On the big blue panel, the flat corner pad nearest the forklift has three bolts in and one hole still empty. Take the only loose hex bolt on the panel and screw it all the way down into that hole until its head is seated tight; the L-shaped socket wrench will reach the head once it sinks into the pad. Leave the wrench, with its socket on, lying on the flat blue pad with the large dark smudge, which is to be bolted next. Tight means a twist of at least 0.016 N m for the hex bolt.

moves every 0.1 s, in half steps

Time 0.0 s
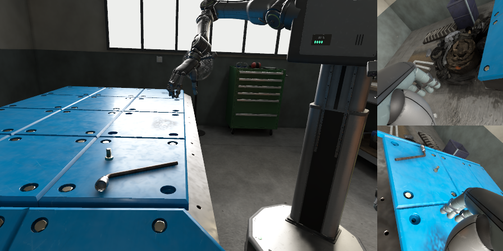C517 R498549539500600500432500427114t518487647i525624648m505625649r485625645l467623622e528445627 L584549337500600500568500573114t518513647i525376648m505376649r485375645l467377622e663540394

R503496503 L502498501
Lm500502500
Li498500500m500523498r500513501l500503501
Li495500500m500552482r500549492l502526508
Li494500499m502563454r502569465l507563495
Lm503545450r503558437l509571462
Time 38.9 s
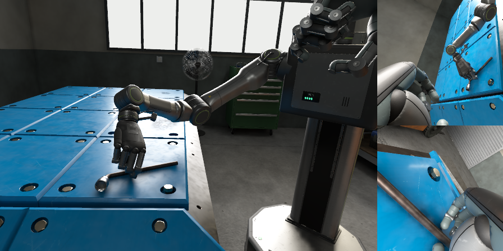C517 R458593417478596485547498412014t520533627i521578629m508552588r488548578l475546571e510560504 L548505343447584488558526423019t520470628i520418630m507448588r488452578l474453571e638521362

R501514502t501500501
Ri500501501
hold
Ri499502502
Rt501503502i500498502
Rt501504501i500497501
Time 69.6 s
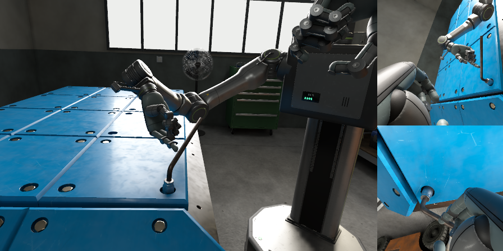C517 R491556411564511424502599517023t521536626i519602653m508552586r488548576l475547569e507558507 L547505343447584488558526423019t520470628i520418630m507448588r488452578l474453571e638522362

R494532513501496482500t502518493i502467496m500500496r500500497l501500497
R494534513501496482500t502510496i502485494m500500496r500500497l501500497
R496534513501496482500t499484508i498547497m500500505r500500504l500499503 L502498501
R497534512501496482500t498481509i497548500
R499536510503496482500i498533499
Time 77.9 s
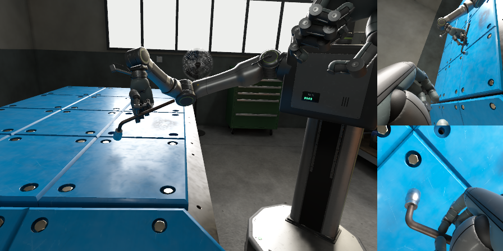C517 R454564472518556419495583556000t520544627i522568630m508553575r488551567l474550560e497551553 L547505343447584488558526423019t520470628i520418630m507448588r488452578l474453571e638522362

R470518633530504532500
R474520632532500532500
R478520633534498533500
R484522633536496533500
R488522634536494533500
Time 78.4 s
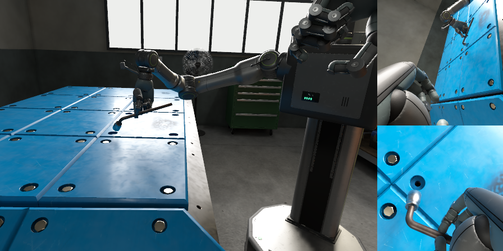C517 R447569498504574433478566572000t521544627i522568630m508553575r488551567l474550560e500548575 L547505343447584488558526423019t520470628i520418630m507448588r488452578l474453571e638522362

R494520634537492536500
R498518635539490536500
R507514635545486540500
R511512634548480541500
R519518626550476542500
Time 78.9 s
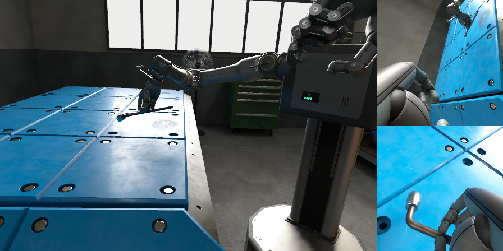C517 R446575531484590460454529584000t521543627i522567630m508553575r488551567l474550560e508540599 L547505344447584488558526423019t520470628i520418630m507448588r488452578l474453571e638521362

R523528613549472539500t504520489i505477484r499501499
R525544586541476533500
R518556559531482523500
R512558531
R507550512
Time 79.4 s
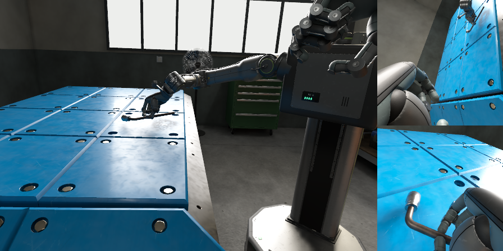C517 R448587547471593479440499580000t521543627i522567631m508553575r488552566l474550560e519541613 L547505343447584488559526423019t520470628i520418630m507448588r488452578l474453571e638521362

R505536504
R504526499
R504518499
R504514501
R502508501t505522487
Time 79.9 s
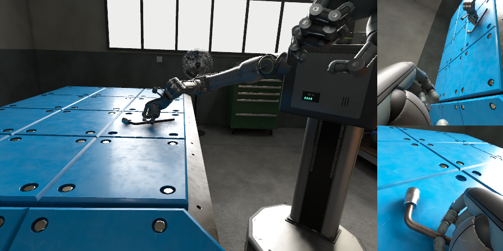C517 R449592547470593480440498580000t521542628i522566630m508553575r488552566l474550560e521549612 L547505343447584488558526423019t520470628i520418630m507448588r488452578l474453571e638521362

R502506501
hold
hold
R502496501500500500500
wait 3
R504494501
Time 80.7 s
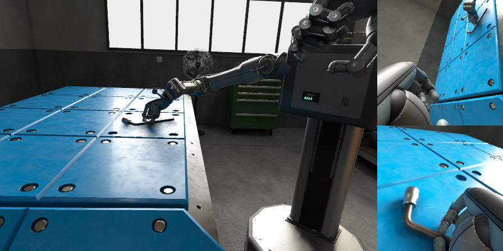C517 R449593547470593480440498580000t521542628i522566630m508553575r488552566l474550560e521550612 L547505343447584488559526423019t520470628i520418630m507448588r488452578l474453571e638521362

hold
hold
hold
R504494501
hold
hold
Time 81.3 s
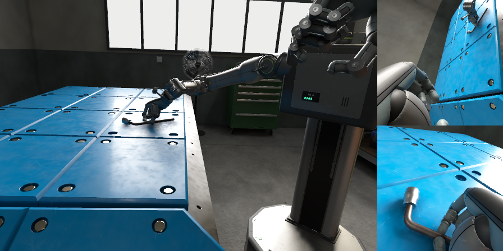C517 R449592547470593480440498580000t521543628i522566630m508553575r488552566l474550560e521549612 L547505343447584488559526423019t520470628i520418630m507448588r488452578l474453571e638521362

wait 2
R502498501t502513493i502487492
Rt500501499i500499499
Rt500499500i500501500
hold
Rt500499500i500501500
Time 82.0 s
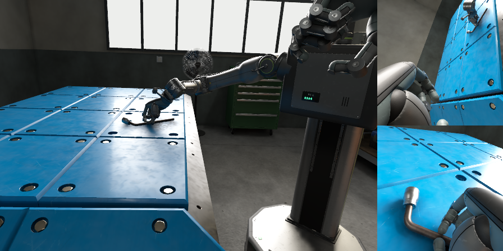C517 R449593547470593480440498580002t521541628i522568630m508553575r488552566l474550560e521549612 L547505343447584488559526423019t520470628i520418630m507448588r488452578l474453571e638521362

Rt500499500i500501500
Rt500495500i500504500
Rt500491500i499510499m500499506r500497503l501498504
Rt500490500i499512499m500498509r500499504l500499503
Rt499490500i498511499m500498509r500498508l501498507
Rt499493500i499508500m500500507r500499505l501499504
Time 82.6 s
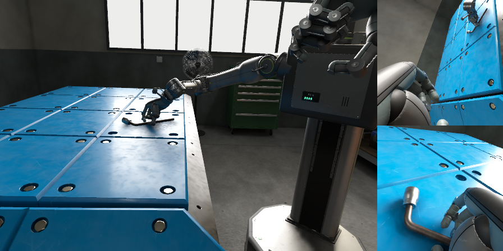C517 R449593547470593480440498580020t520528628i520582629m508551584r488549573l474547566e521549612 L547505343447584488559526423019t520470628i520418630m507448588r488452578l474453571e638521362

Rt499497500i499504500l500500502
Rm500501503r500500502l500500502
Rr500500502
R502488501r500500502
R502470501r500500502l501500502
R496446501
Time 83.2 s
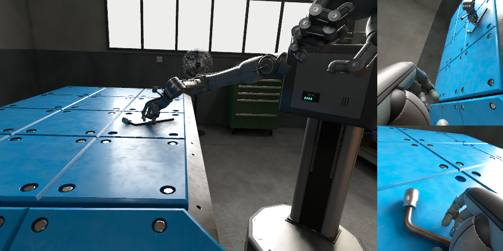C517 R449590547470593480440498580024t520527628i520585629m508552588r488549577l474547569e521548613 L547505344447584488559526423019t520470628i520418630m507448588r488452578l474453571e638521362

R481424501r500499502
R463408500l500499501
R446398499
R440400499
R446412499
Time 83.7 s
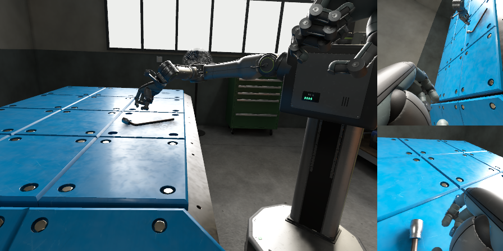C517 R439572547471593480440498580024t520527628i520585629m508552588r488548579l474546571e514532611 L547505343447584488559526423019t520470628i520418630m507448588r488452578l474453571e638521362

R461436499
R481462501
hold
hold
hold
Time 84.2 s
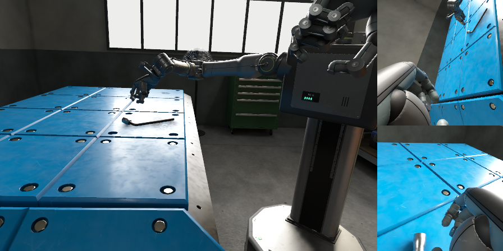C517 R435565547470593480440498580024t520527628i520585629m508552588r488548579l474546571e512527609 L547505344447584488559526423019t520470628i520418630m507448588r488452578l474453571e638521362

hold
hold
hold
hold
hold
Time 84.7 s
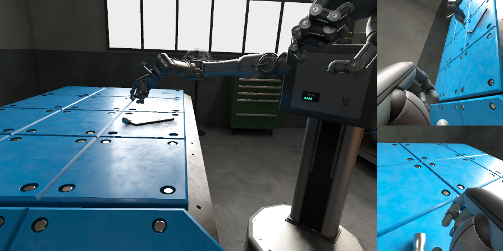C517 R435565547470593480440498580024t520527628i520585629m508552588r488548579l474546571e512527609 L547505343447584488559526423019t520470628i520418630m507448588r488452578l474453571e638521362

hold
hold
hold
hold
hold
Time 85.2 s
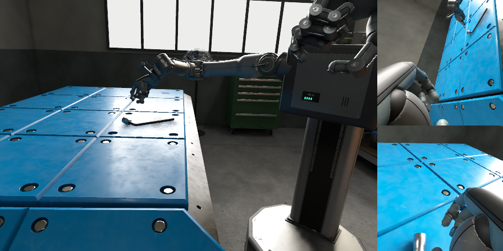C517 R435565547470593480440498580024t520527628i520585629m508552588r488548579l474546571e512527609 L547505343447584488559526423019t520470628i520418630m507448588r488452578l474453571e638521362

done
